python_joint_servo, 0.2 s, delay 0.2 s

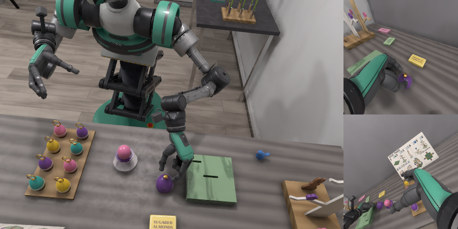R joints 52 23 -19 137 30 -79 97, 537 -32 250, 36 87 -33, 93 -37 2, 96, tips 15 -12 123, 21 106 124, 4 106 125, -13 107 122, -28 104 102. L joints 57 55 -28 106 29 -82 99, 665 352 76, 50 -27 -82, -48 -88 1, 22, tips 15 -20 124, 15 -71 126, 7 -43 74, -10 -40 66, -22 -40 60. Torso joints 116. Camera 979 367 750, -63 -7 -77, -21 97 9
right.servo_j([0.910, 0.407, -0.332, 2.394, 0.516, -1.378, 1.696])
right.gripper.move(0.096)
right.move_thumb(0.015, -0.012, 0.123)
right.move_index(0.021, 0.106, 0.124)
right.move_middle(0.004, 0.106, 0.125)
right.move_ring(-0.013, 0.107, 0.122)
right.move_little(-0.028, 0.104, 0.102)
left.servo_j([1.001, 0.966, -0.482, 1.845, 0.510, -1.427, 1.736])
left.gripper.move(0.022)
left.move_thumb(0.015, -0.020, 0.124)
left.move_index(0.015, -0.071, 0.126)
left.move_middle(0.007, -0.043, 0.074)
left.move_ring(-0.010, -0.040, 0.066)
left.move_little(-0.022, -0.040, 0.060)
torso.move(0.116)

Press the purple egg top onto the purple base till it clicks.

right.servo_j([0.910, 0.407, -0.332, 2.393, 0.517, -1.377, 1.695])
left.servo_j([1.003, 0.940, -0.500, 1.818, 0.481, -1.410, 1.740])
left.gripper.move(0.011)
left.move_thumb(0.015, -0.027, 0.124)
left.move_index(0.015, -0.060, 0.126)
left.move_middle(0.006, -0.044, 0.074)
